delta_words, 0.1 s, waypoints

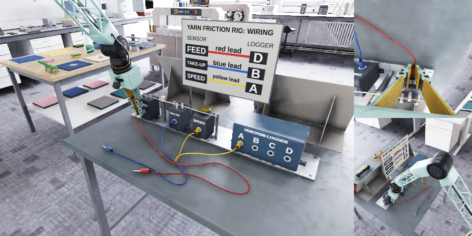R -196 507 1003, 16 96 24, -83 0 56, 13. Camera 582, -1 48 87, 100 2 0

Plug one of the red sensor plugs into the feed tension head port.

R right 6 away 10 cw 1 close 13
